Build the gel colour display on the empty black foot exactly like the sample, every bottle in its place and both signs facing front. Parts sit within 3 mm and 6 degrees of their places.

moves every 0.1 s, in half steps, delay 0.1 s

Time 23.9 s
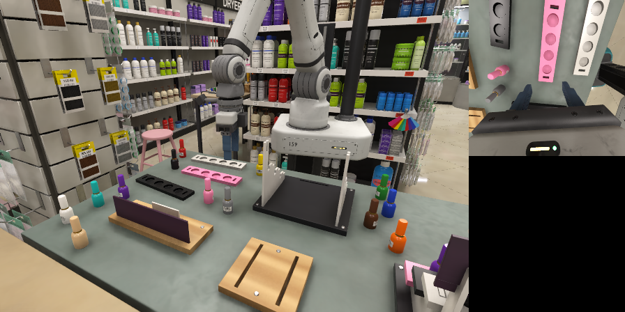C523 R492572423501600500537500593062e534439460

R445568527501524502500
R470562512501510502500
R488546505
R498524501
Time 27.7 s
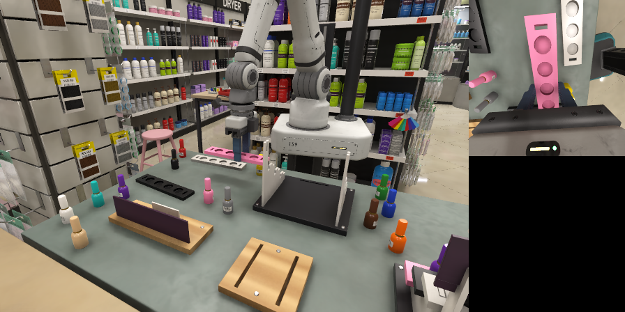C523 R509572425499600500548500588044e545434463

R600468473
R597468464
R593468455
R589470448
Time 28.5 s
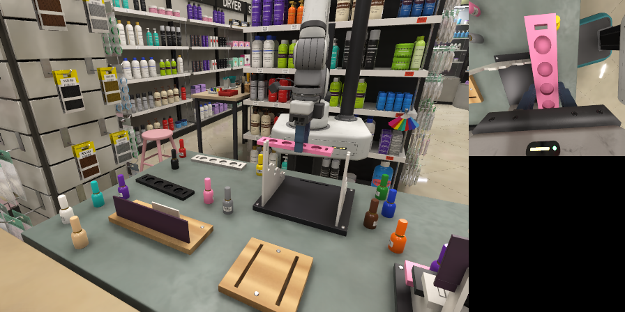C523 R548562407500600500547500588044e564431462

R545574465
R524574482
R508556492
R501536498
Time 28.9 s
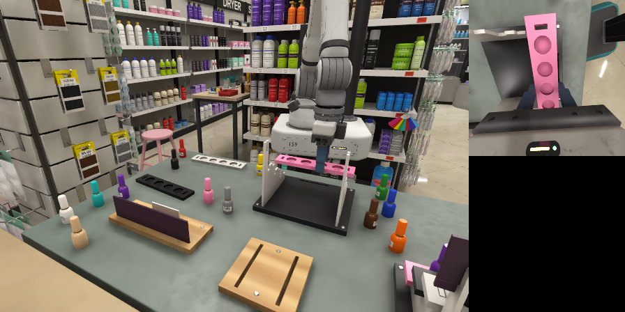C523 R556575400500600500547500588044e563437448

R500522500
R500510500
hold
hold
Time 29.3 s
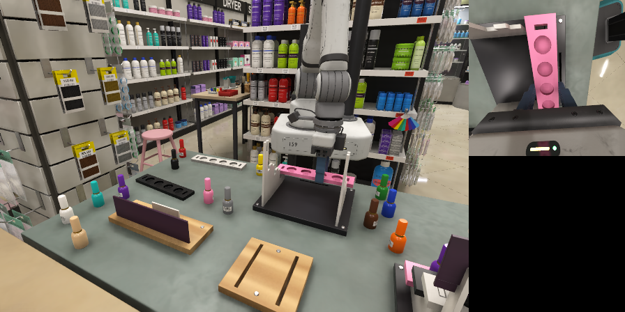C523 R556579400500600499547500588044e563438445

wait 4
R498500499
R497504497
R497506497
R499506498
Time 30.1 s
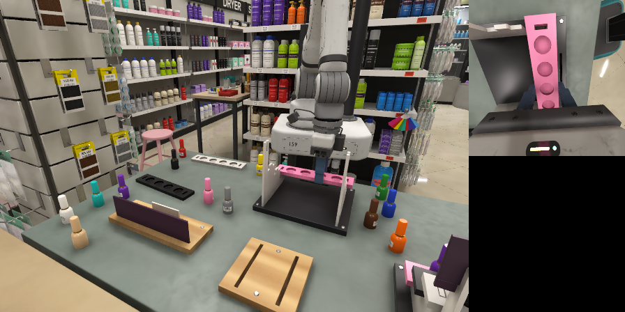C523 R556580400500600499547500588044e562439444

R498506499
R500506500
R500506500
R500506500
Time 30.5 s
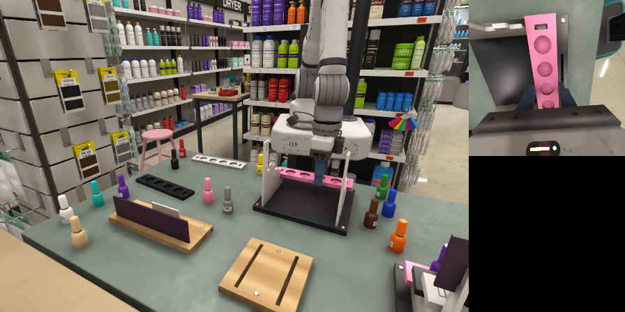C523 R556581400500600499547500588044e562440442

R500506500
R500506500
R500504500
hold
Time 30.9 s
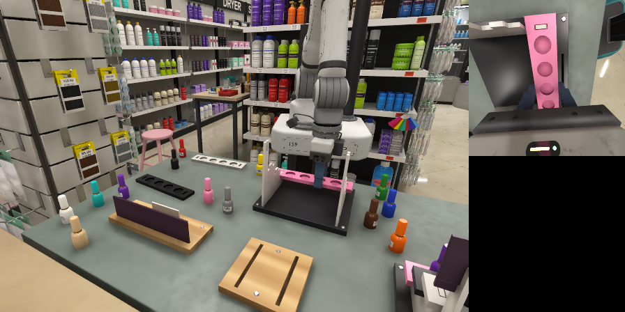C523 R556582400500600500547500588044e562440441

hold
R500502500500500500500
R500502500500500500510
hold
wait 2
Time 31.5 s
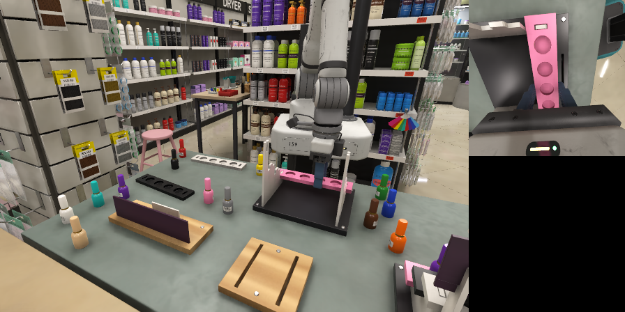C523 R555583400500600500547500588053e562440441

hold
R498484501
R496460501500500500508
R475442508
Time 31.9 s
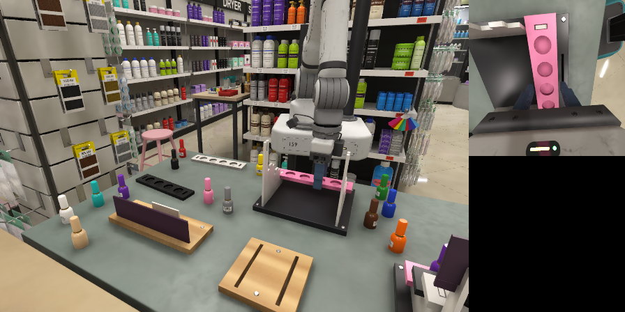C523 R555581400500600500547500588058e562439444

R445438518
R418452527500502500500
R402474531500504500500
R396492532
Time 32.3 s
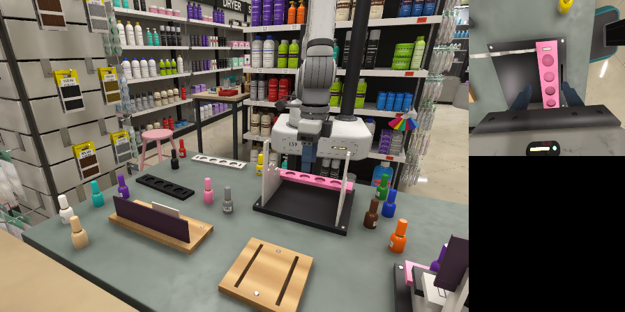C523 R543569404500600499548501588062e558434456

R392502531502504501500
R393506529501504502500
R393508527501504502500
R390508522499504502500
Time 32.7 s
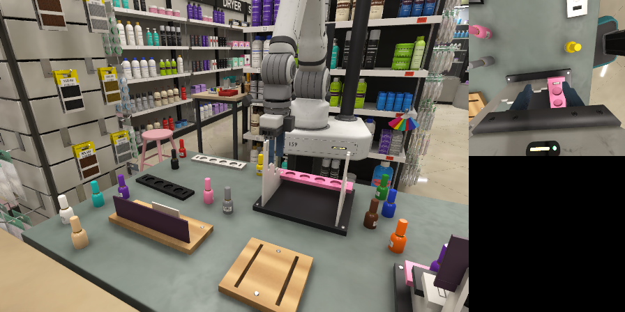C523 R521570410500600499550500587062e548435457

R388508517500504500500
R387508511
R389508505501504502500
R388508501501504502500
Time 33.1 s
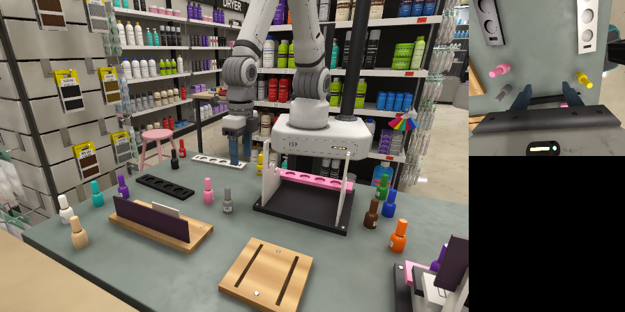C523 R497571413501600499552500585062e535440456

R388508494501504502500
R389510490500504500500
R390510487500504500500
R392516487
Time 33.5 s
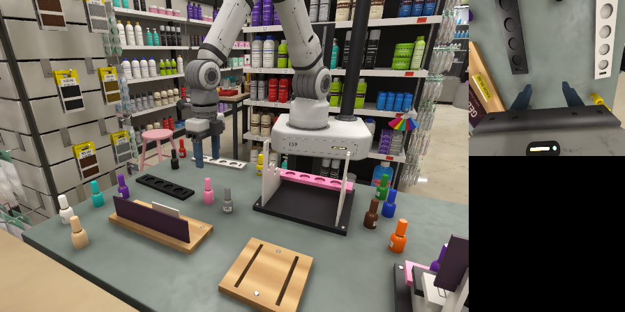C523 R474573412501600500555500584062e522448453

R394524488499502502500
R409538490499502502500
R434550492
R464550494
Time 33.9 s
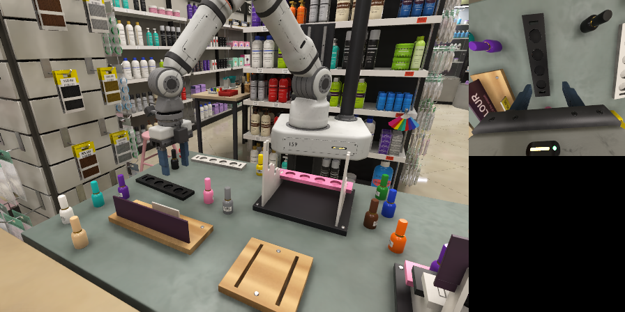C523 R454579410501600500556500583062e509459449

R486536496
R498520499
hold
hold
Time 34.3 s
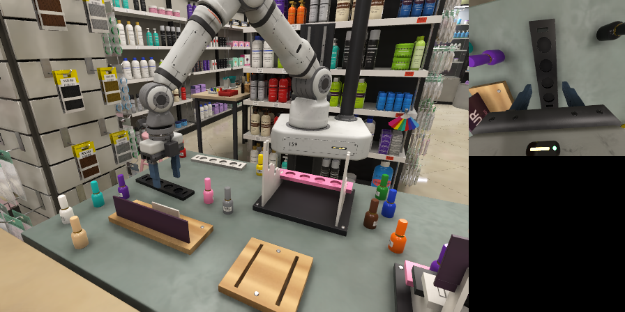C523 R451586410500600500556500583062e507463448

hold
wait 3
R500514500500500500493
R500526500
R500530500
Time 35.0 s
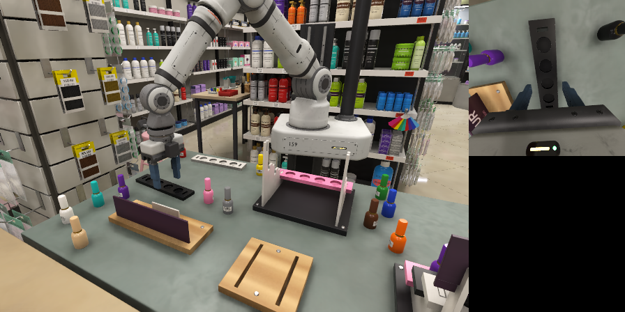C523 R451588410500600500556500583062e506464447

R500522500
R501512502
hold
R500500500
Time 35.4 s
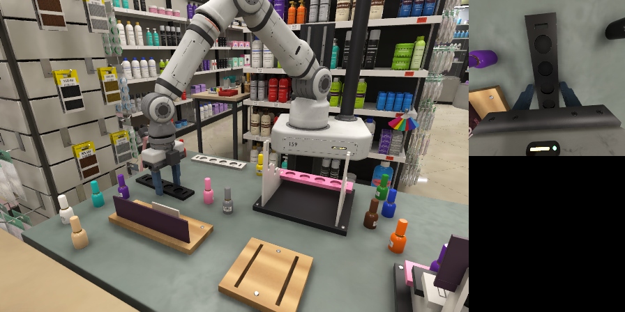C523 R451591410500600500556500583055e505465447

R500500500500500500460
R500500500500500500460
R500500500500500500460
hold
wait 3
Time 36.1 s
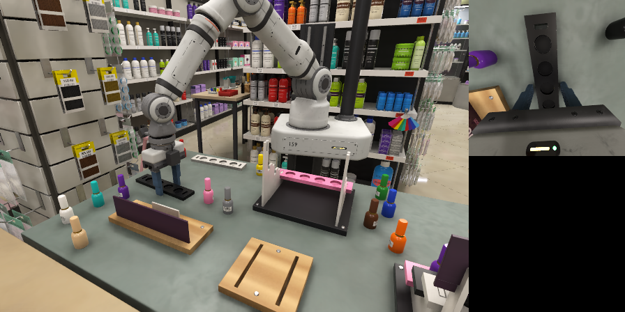C523 R451591410500600500556500583053e505466447

R500500500500500500460
R500500500500500500490
R500500500500500500490
R500500500500500500490
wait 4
R502474501
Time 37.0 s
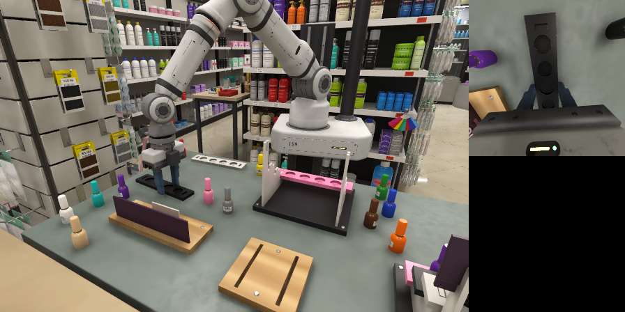C523 R451591410500600500556500583044e505466447

R508446500
R529422502
R555416503
R578422503500498500500
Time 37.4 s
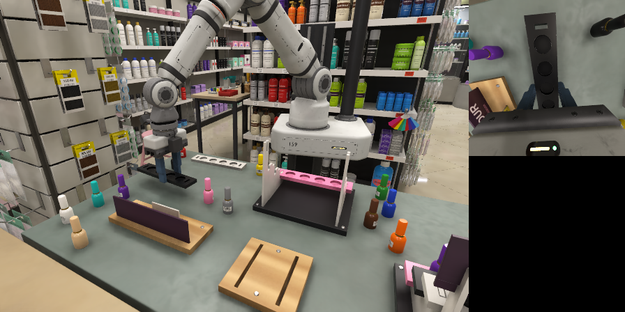C523 R457578410500600499556501583044e513456450

R595436503500496500500
R603452503501496498500
R608462500501496498500
R610466499
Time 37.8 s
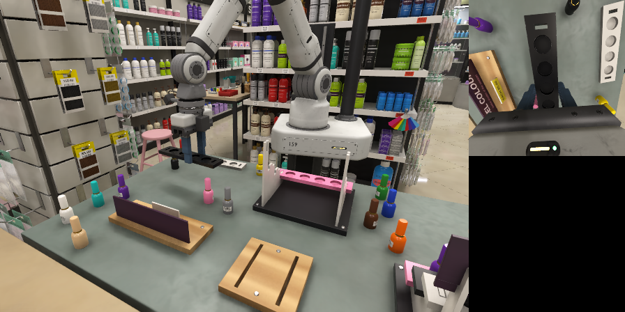C523 R477567410500600499554501584044e528443455

R611468495500498500500
R610468491501496498500
R609470486501496498500
R609470480
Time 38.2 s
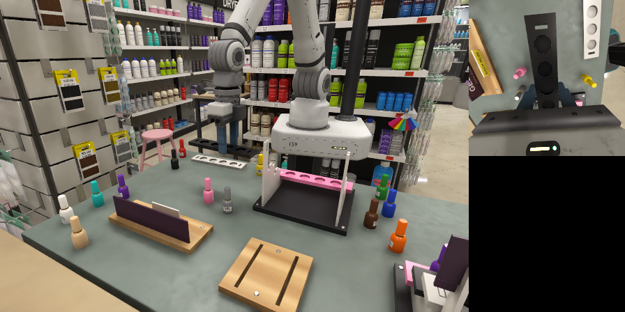C523 R500560408500600499552501585044e543436459

R609468474501498498500
R606468469501496498500
R603468464500496500500
R605472458500496500500
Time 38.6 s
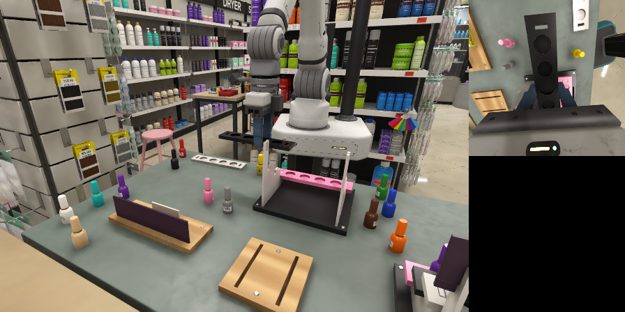C523 R522553402499600500550501586044e555432463

R603478456
R602496453499496498500
R595520455
R576554465501498498500
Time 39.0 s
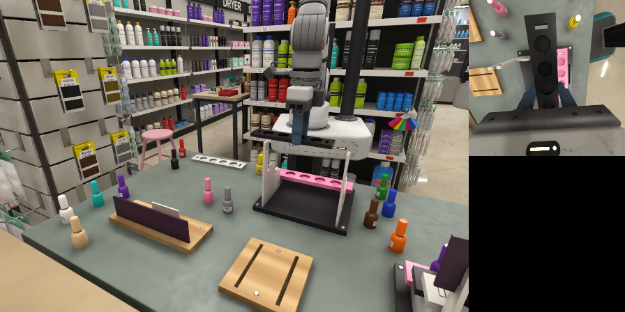C523 R543552393499600499548501588044e562432461

R552580475501498498500
R528580487
R512564493
R502540499
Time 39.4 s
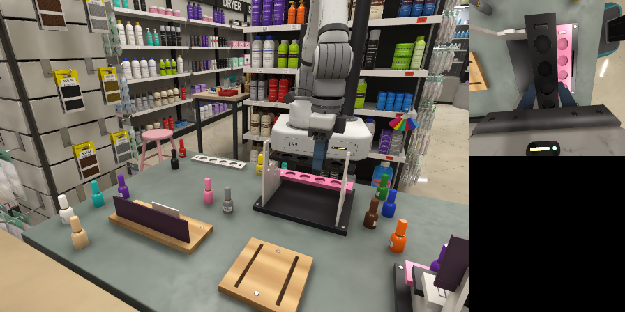C523 R551567390500600500547500588044e562437448

R500524500
R500510500
hold
R500500500
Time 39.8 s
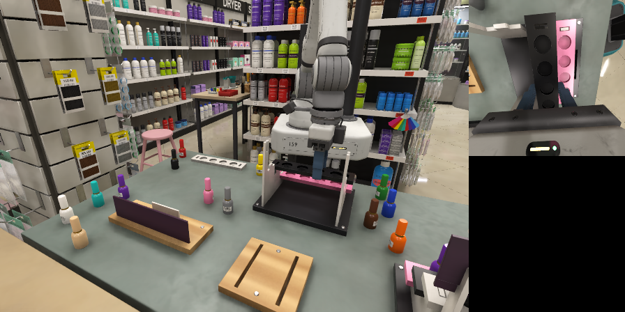C523 R551571389500600500547500588044e561438446

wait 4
R498502499
R496504499
R494506498499498502500
R496506499
R500506500
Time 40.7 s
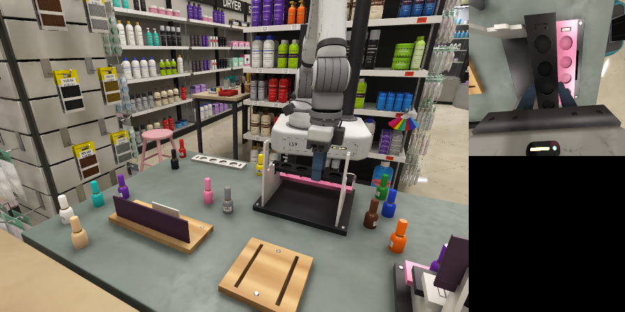C523 R550572389500600499547501588044e561439444

R502506501
R500506500
R500506500
R500506500
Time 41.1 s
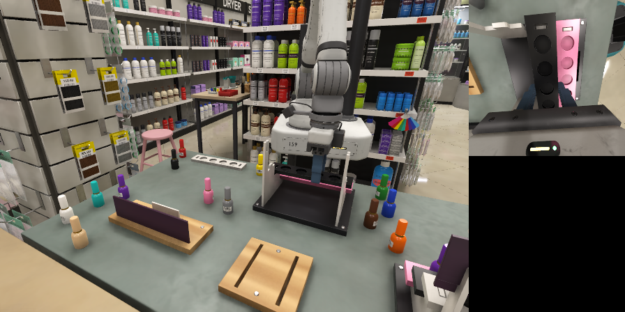C523 R550573389500600500547501589044e561439443

R500506500
R500504500
hold
R500502500
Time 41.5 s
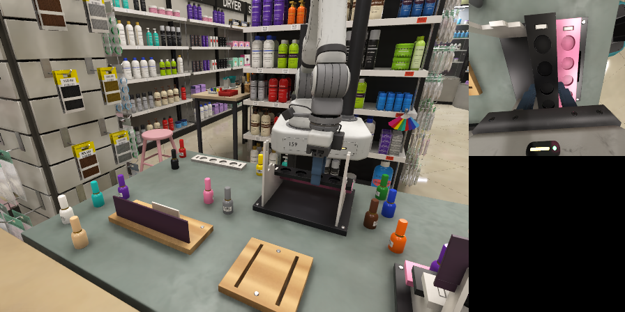C523 R550574389500600499546501589044e560440443

hold
hold
R500502500500500500510
hold
hold
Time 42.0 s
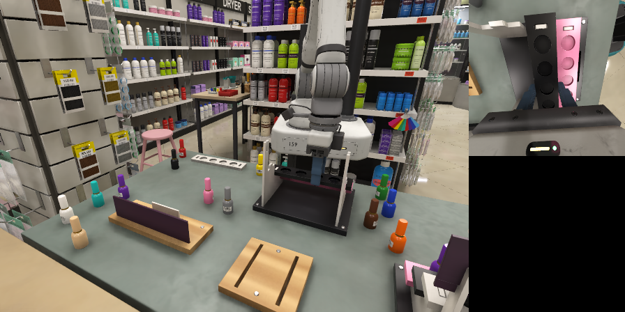C523 R550575389500600499547500589053e560440442

hold
R497488503500500500508
R494464509
R477454525
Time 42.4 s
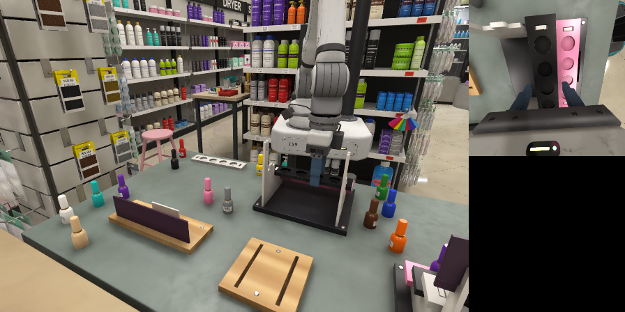C523 R549572390500600499547500589062e561438445

R451460551
R431478570
R423494578
R422506580502498501500
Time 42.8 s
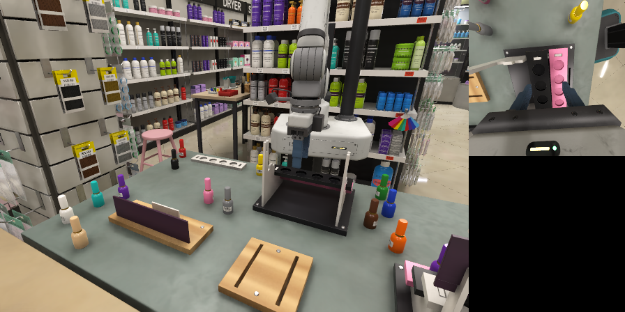C523 R537566403501600499547501588062e557434457

R422514580
R422518580
R422518580
R422518580499498502500
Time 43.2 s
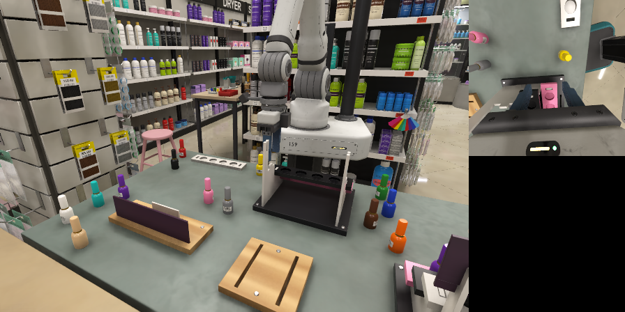C523 R521569419501600499546500589062e550433462

R422518580
R422520580
R422520580502498501500
R422524580
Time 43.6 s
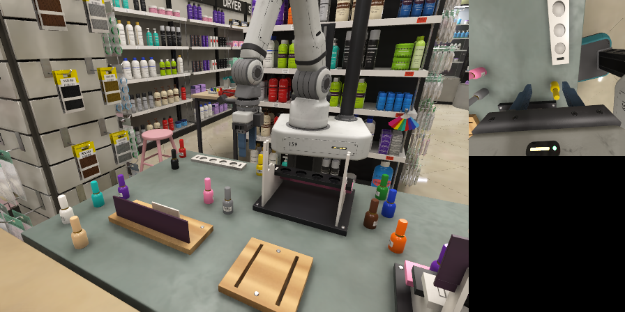C523 R505573436501600499545501589062e541434467

R423528578
R431536570
R444544555
R463544536
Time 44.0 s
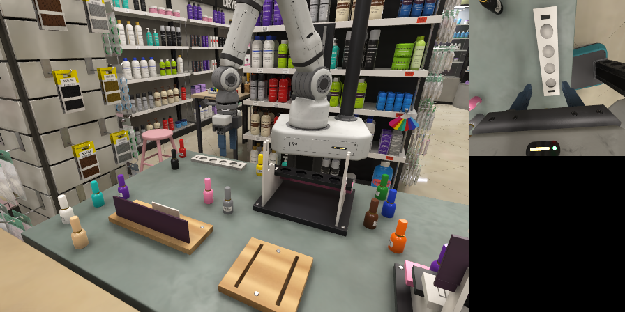C523 R491580451501600499544500590062e528438470

R483534516
R495520505
hold
hold
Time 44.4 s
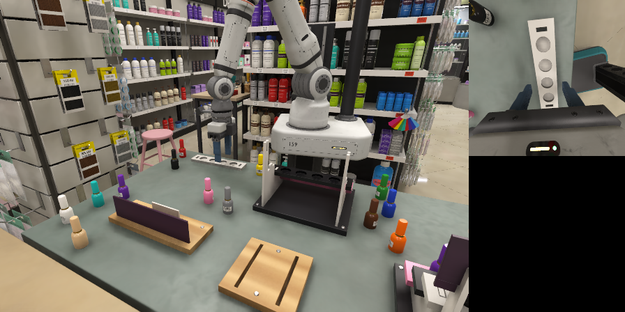C523 R489585453500600500544500590062e523441469

R500500500
hold
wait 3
R500514500500500500493
R498528499
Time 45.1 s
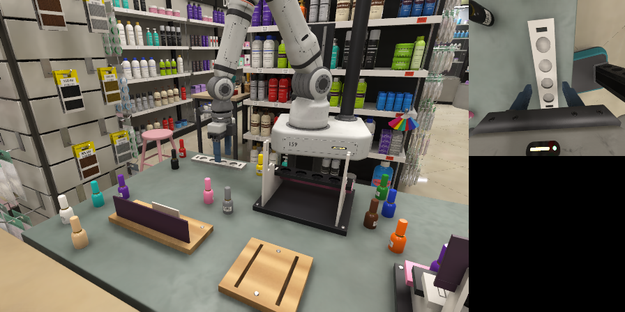C523 R489585453500600500544500590062e522442469

R498532499
R500524500
R501512502
hold
